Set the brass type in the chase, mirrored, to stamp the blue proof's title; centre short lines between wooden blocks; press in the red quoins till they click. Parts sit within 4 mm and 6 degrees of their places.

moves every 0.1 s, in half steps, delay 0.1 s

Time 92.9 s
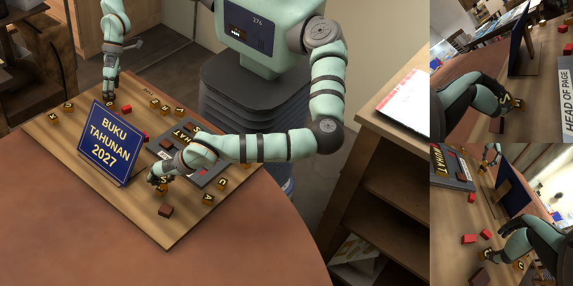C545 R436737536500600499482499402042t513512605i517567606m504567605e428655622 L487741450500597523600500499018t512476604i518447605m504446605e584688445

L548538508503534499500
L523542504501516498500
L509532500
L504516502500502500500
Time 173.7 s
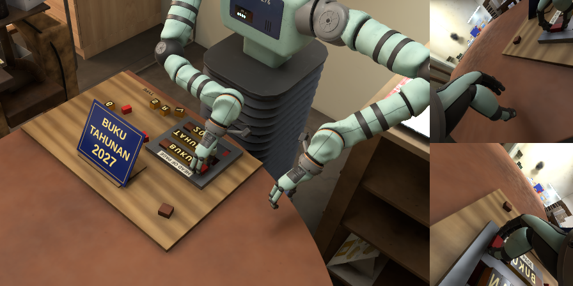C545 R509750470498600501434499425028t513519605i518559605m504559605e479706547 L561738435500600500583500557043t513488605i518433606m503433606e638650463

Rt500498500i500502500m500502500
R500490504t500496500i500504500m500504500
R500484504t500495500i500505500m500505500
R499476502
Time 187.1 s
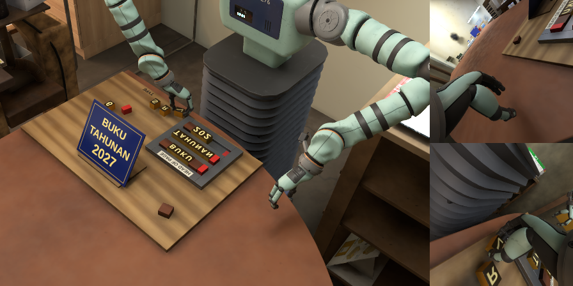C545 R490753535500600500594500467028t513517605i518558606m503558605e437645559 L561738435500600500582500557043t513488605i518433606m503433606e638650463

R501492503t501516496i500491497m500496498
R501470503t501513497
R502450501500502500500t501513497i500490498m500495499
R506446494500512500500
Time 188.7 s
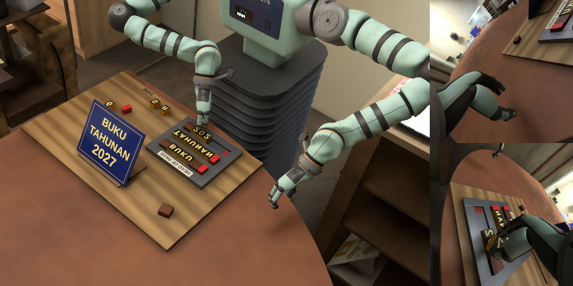C545 R511741506502600509473509404025t513520604i517558606m503558605e450689555 L561738435500600500583500557043t513488605i518433606m503433606e638650463

R532498463501560498500
R522504476500542500500
R512512486500526500500
R507522495500512500500
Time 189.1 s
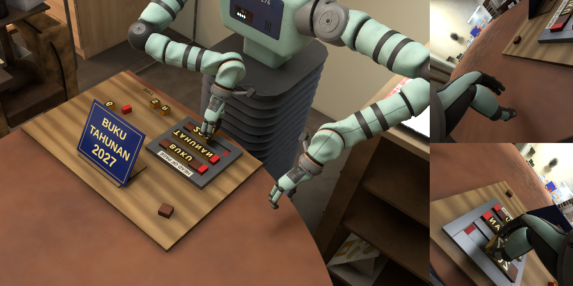C545 R517742499507599508438511423025t513520604i517558606m503558605e462694547 L561738435500600500582500557043t513488605i518433606m503433606e638650463

R502526501
R499514502
R501502503
hold
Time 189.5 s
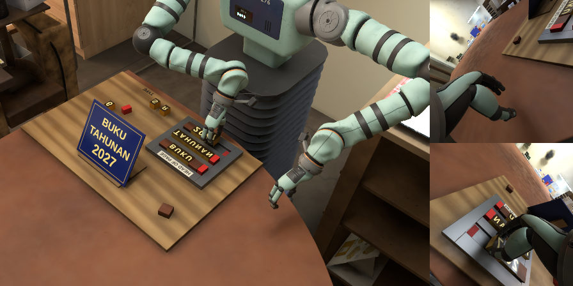C545 R517747498507599508435511425025t513520604i517558606m503558605e463695547 L561738435500600500583500556043t513488605i518433606m503433606e638650463

hold
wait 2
R498496504
hold
hold
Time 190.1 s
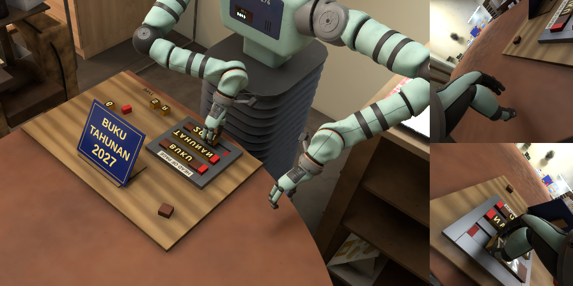C545 R517747498507599508435511424025t513520604i517558606m503558605e463695547 L561738435500600500583500557043t513488605i518433606m503433606e638650463

hold
R499498502
R498502504499498502500
R498504504
R497502501
R497502501496500503500
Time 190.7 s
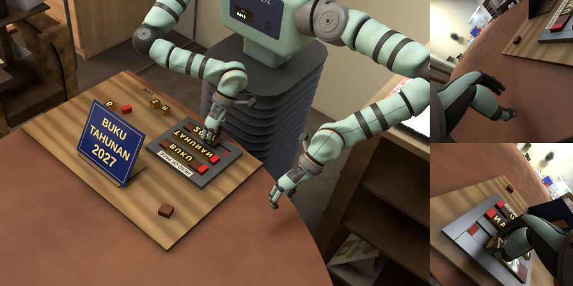C545 R517748498506600508436510424025t513520604i517558606m503558605e463696548 L561738435500600500583500557043t513488605i518433606m503433606e638650463

R500504504492500507500
R502504508488500509500
R502504508489500508500
R501502507493500505500
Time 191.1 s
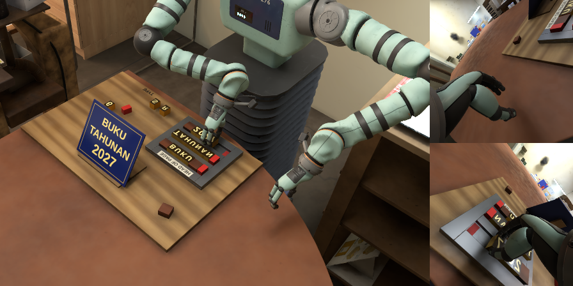C545 R517749499501600501436502423025t513520604i517558606m503558605e464698548 L561738435500600500583500557043t513488605i518433606m503433606e638650463

hold
hold
R499498502t500512497i500491497 L485496503500496500500
R498500504t500505499i500496499m500498499 L464496503500492500500
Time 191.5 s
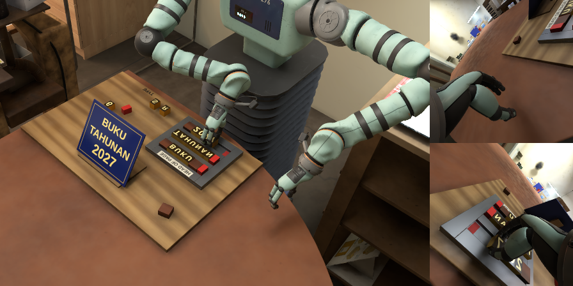C545 R517750499499600499436499423025t513520604i517558606m503558605e464698549 L560738435500600500582500558043t513488605i518433606m503433606e638651463

Rt500499500i500501500m500501500 L440496501500488500500
L419496501500484500500
R499496502t500498500i500502500m500502500 L402496501500480500500
R501492503t500498500i500502500m500503500 L392496502498478499500e417566464
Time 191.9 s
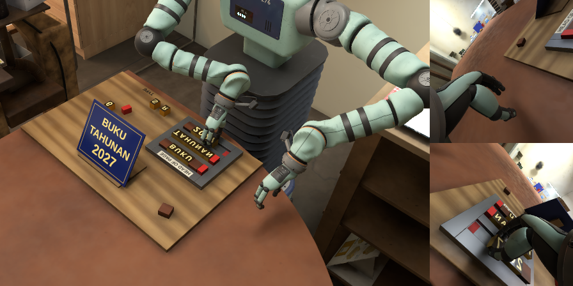C545 R516750499499600500436499423028t513518605i517559606m503559605e464698549 L546738435500600501576499565043t513488605i518433606m503433606e628663456

R501488503t500496500i500504500m500504500 L386496504497476501500e404562468
R501484503t500494500i500508500m500507500 L384496503499476502500
R501476503i500506500 L385496501499476502500
R498468504t500497500 L385496501497476501500
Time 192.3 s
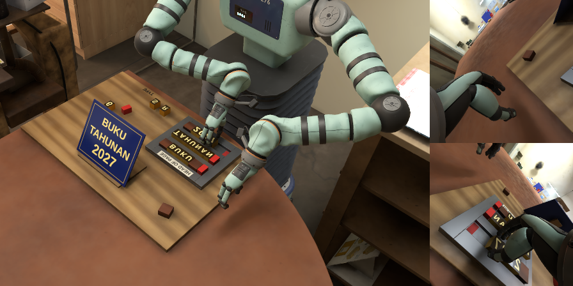C545 R516748499499600499436499423038t513514605i517565606m503565605e464697548 L520738435500600501563499578043t513488605i518433606m503433606e605676451

R485454510500498500500 L384500503498476499500
R468446517500494500500 L387508502498478499500
R447460526500490500500e440466526 L401526502497480501500
R428482536500486500500 L418542503499482502500
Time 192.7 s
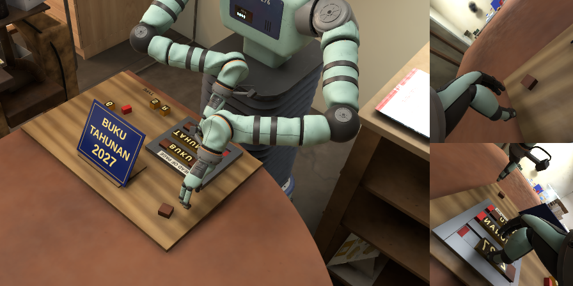C545 R511739501500600499438499421042t513512605i518567606m503567605e456692551 L495740434501600501548499588043t513488605i518433606m503433606e578684453

R412492543500484500500 L446542502499488502500
R402496549500482500500 L467532502497494501500
R399498551500482500500e417446605 L486516501
R400498550502482501500e429436609
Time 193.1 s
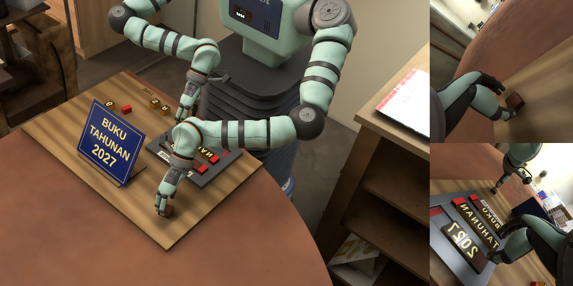C545 R491738511500600499449499414042t513512605i518567606m503567605e436683572 L484748435501600501541499591043t513488605i518433606m503433606e567688458

R398496549502482501500e444434615 L502498501499500502500
R398498549500482500500e457432616
R398498549500480500500e472430613 Le496496498
R398496549500482500500e486428604
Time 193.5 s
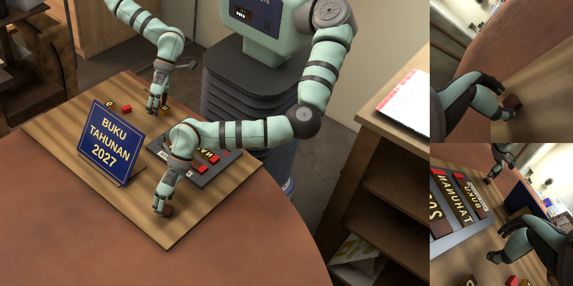C545 R468738521500600499462499408042t513512605i518567606m503567605e427668597 L484749435500600500541500591043t513488605i518433606m503433606e567688458

R398496549500482500500
R403498547502482501500
R416496541500484500500
R432496533500486500500
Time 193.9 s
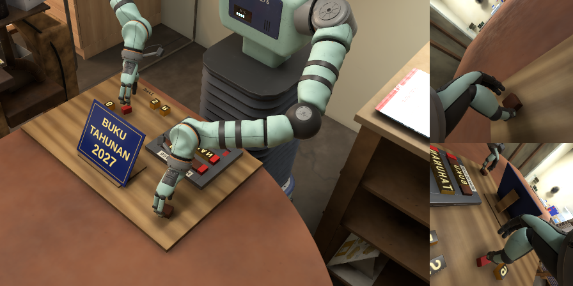C545 R445737532499600500475500403042t513512605i518567606m503567605e427655615 L484749435500600500541500591043t513488605i518433606m503433606e567688458

R453496524500490500500
R472498514
R487498507500498500500
hold
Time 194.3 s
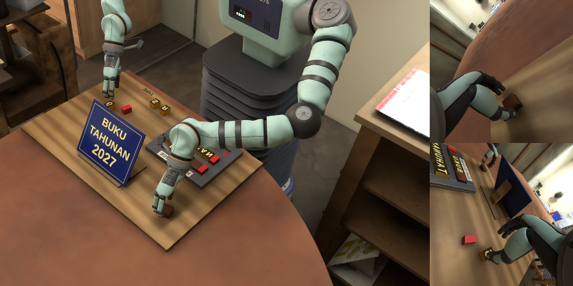C545 R435738536500600499481499402042t513512605i518567606m503567605e428651619 L484749435500600500541500591043t513488605i518433606m503433606e567688458

hold
hold
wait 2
R505498498
hold
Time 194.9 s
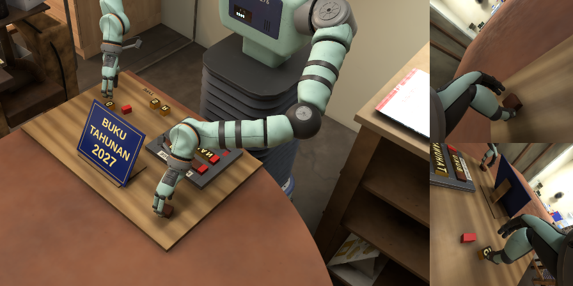C545 R435737536500600499482499402042t513512605i518567606m503567605e428651619 L484749435500600500541500591043t513488605i518433606m503433606e567688458

R505496498
R504496500
hold
L504498500t500497500i500502500m500502500
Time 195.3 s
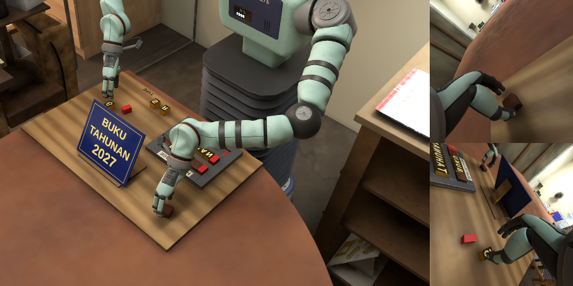C545 R436737536500600499482499402042t513512605i518567606m503567605e428651619 L484749435500600500541500591043t513488605i518433606m503433606e567688458

L504510500t500493500i500505500m500505500
L505524498502498501500i500505500m500505500
L505520498t500495500i500506500m500505500
Lt500495500i500506500m500506500
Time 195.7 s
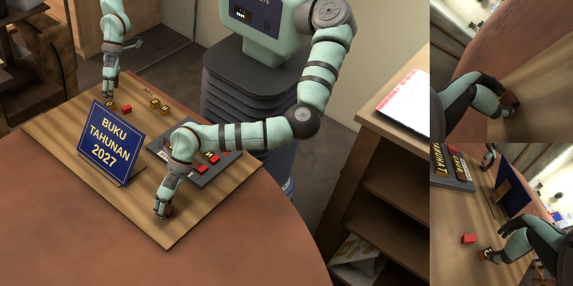C545 R436738536500600499482499402042t513512605i518567606m503567605e428651619 L485753434500600501540499592032t513482605i518438606m503438605e567689459

L502498501t500495500i500506500m500506500
Li500506500m500506500
L502498501t500496499i500504499m500501499
Lt501490497i500506498m500502498
Lt501485496i499508497m500503498
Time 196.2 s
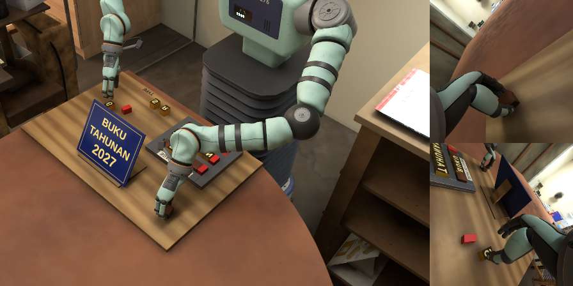C545 R436737536500600499482499402042t513512605i518567606m503567605e428651619 L484753434500600501540499592027t513481605i518442606m503441605e567689459

L503494499t501485496i499509497m500504498
L503474499m500505499
L504452502
L509444512500502500500
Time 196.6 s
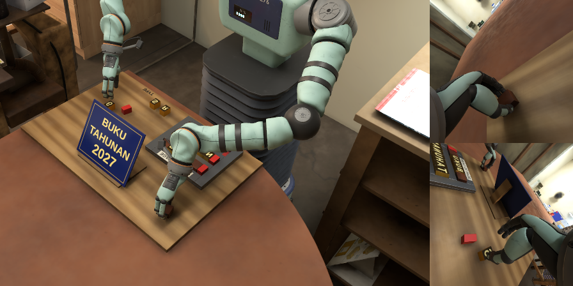C545 R436738536500600499482499402042t513512605i518567606m503567605e428651619 L484749434500600501540499592026t513480604i517442605m503442605e568688458

L517448523500504500500
L527466542501506498500e526488487
L538488560504508497500e533496491
L548496574504510497500e538506493
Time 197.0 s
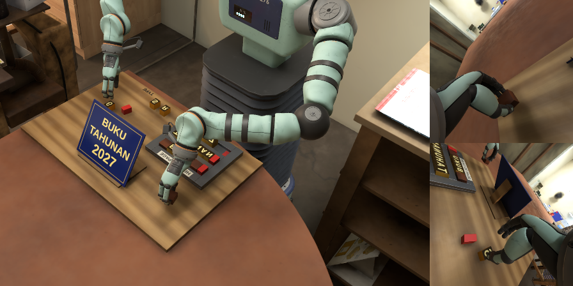C545 R436737536500600499482499402042t513512605i518567606m503567605e428651619 L490741443500600501545499590025t513480604i517442605m503442605e574685455

L555498587504512497500e539510496
L557500591505512498500e538512498
L557500591506512497500e534510500
L557500591505514496500e529512502
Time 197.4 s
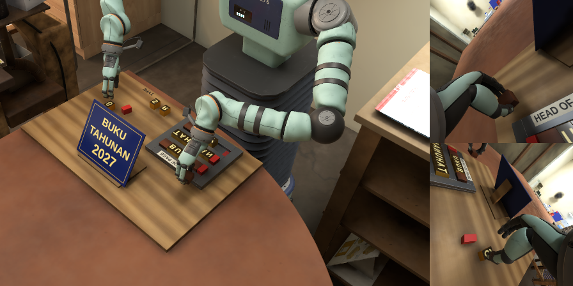C545 R436737536500600499482499402042t513512605i518567606m503567605e428651619 L500741460501600504551496586025t513480604i517442605m503442605e583688454

L557498591505514496500e523514504
L560500590505512496500e519516506
L558500589505512496500
L551498581505512496500
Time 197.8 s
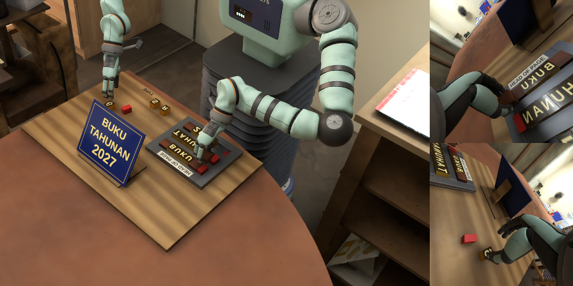C545 R436737536500600499482499402042t513512605i518567606m503567605e428651619 L513741480504600506560493580025t513480604i517442605m503442605e588691456

L543500567504510497500
L532506550504506497500
L521514532504504497500
L511524517
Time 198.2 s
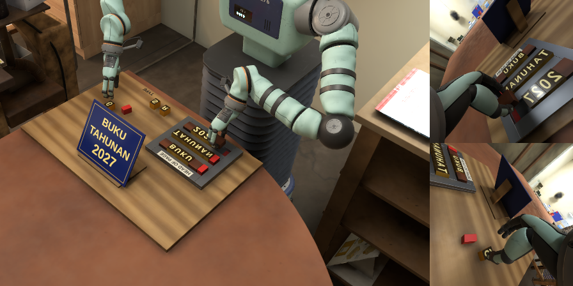C545 R436737536500600499482499402042t513512605i518567606m503567605e428651619 L521742493506599508564490576025t513480604i517442605m503442605e590696458

L505528507
L504518502
hold
hold
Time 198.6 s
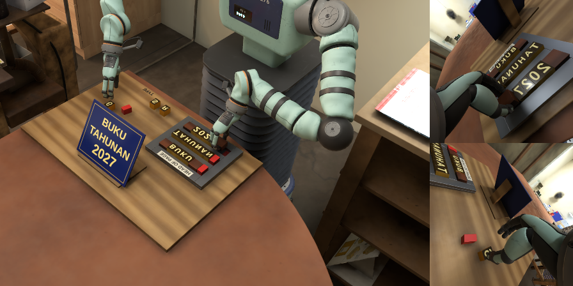C545 R436737536500600499482499402042t513512605i518567606m503567605e428651619 L522747494507599508565489575025t513480604i517442605m503442605e591698459

L501498498
L501502498500502500500
L500506500
L500506500500502500500
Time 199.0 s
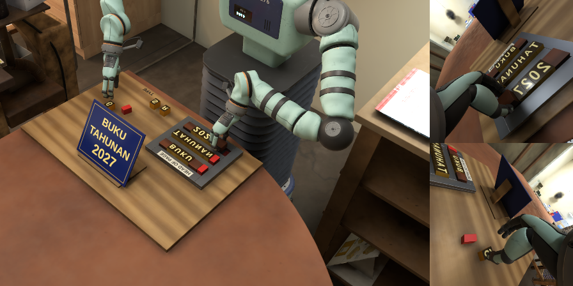C545 R436737536500600499482499402042t513512605i518567606m503567605e428651619 L521748494507599508566489575025t513480604i517442605m503442605e591698459

L498504499
L500502500496502503500
L503504504492500507500e501504503
L504506505490500510500
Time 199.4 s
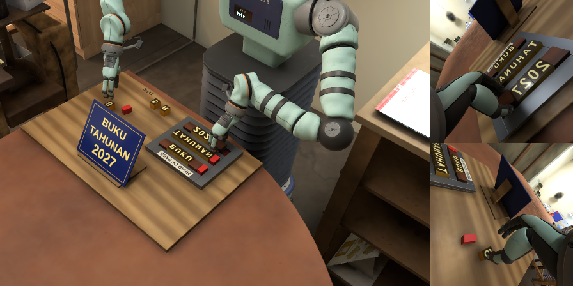C545 R436737536500600499482499402042t513512605i518567606m503567605e428651619 L521749494505600505566493574025t513480604i517442605m503442605e591699460

L502504505491500509500
L502504505493500505500
hold
L502498501499500502500
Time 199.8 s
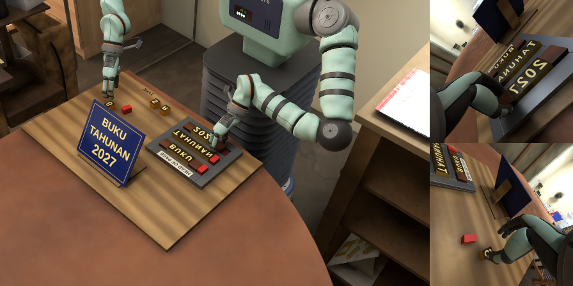C545 R436738536500600499482499402042t513512605i518567606m503567605e428651619 L521751495501600500567499575025t513480604i517442605m503442605e591701462

hold
hold
R509498500503514499500 L502498501t500493498i500504499m500502499
R517498498503530499500 Lt500501500i500501500m500501500
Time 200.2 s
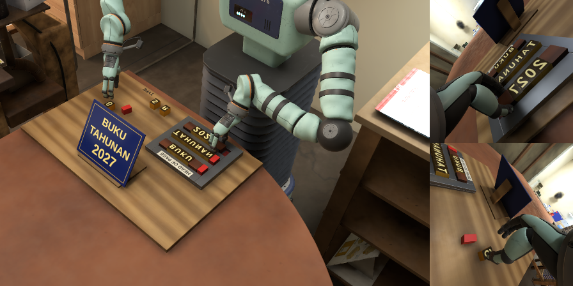C545 R437738536501600501474501403042t513512605i518567606m503567605e428652619 L521751495500600500567500575026t513480604i517442605m503442605e592701462

R525502496500552500500 Li500499500m500499500
R532510495499568502500e493552467 L502498501t500501500i500498500m500498500
R533526493499572502500 Lt500501500i500497500m500497500
R531542494500568500500 L502494501t500502500i500497500m500497500
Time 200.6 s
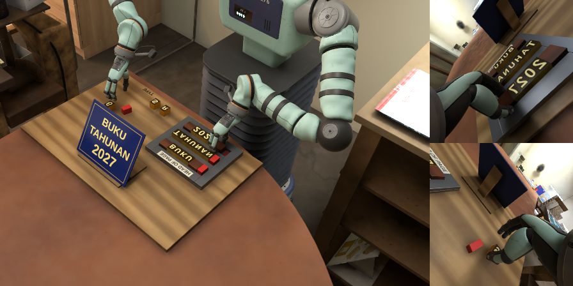C545 R442741535500600500436500423042t513512605i518567606m503567605e427663612 L521751495500600500567500575030t513482604i517440605m503440605e591701462

R525542496500550500500 L500488500t500506500i500494500m500492500
R517534498501532503500 L502484501i500494500m500492500
R509518500502516501500 L502476501m500495500
R506502501500504500500 L503468499
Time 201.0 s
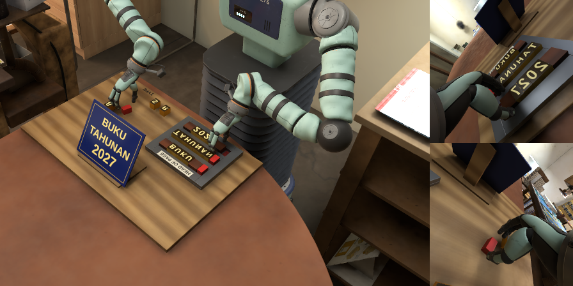C545 R446749534500600500418500443042t513512605i518567606m503567605e428674605 L521748495500600500567500575042t512487604i517434605m503433605e591701461

R504498502 L510454490500502500500e507472483
L519446474500504500500e520454472
L532460454500506500500e548440467
L543480439500506500500e572430469
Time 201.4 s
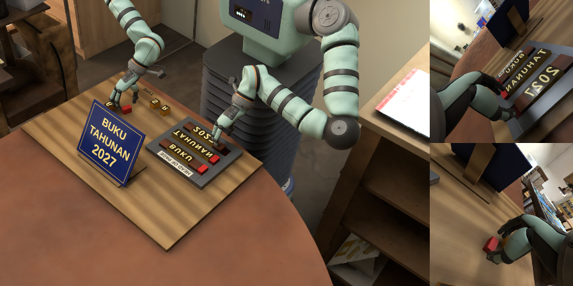C545 R446749534500600500418500443042t513512605i518567606m503567605e428675605 L525738489500600500569500573043t512488604i517433605m503433605e597692456

L553490424500508500500
L558494415500510500500
L559498414500510500500
L561498415500510500500
